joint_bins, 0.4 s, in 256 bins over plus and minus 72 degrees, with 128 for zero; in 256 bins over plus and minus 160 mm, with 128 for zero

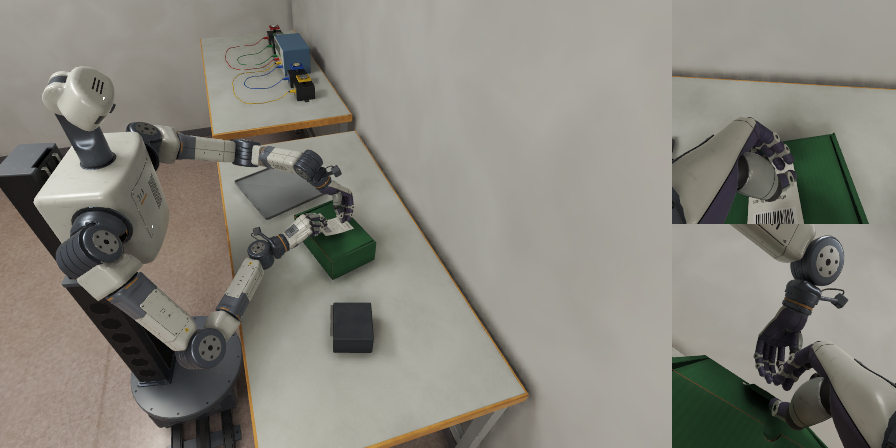R joints 34 21 -67 100 -56 -39 89, 589 71 924, 78 38 -50, 44 23 87, 17, tips 16 30 124, 24 61 125, 7 62 125, -10 41 66, -21 40 59. L joints 61 26 -56 88 40 -82 97, 671 84 942, 10 -52 -85, -78 -57 26, 6, tips 15 -36 124, 21 -57 125, 4 -57 125, -12 -58 122, -28 -60 109. Torso joints 683. Base. Camera 538 -845 1807, 8 72 -69, 99 -11 0

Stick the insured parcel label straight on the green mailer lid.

128 128 128 128 128 128 128 43 129 129 128 128 128 128 128 128 128 128 128 128 128 128 128 124 128 127 127 125 132 129 16 128 128 128 128 128 128 128 128 128 128 128 128 128 128 128 128 128 128 128
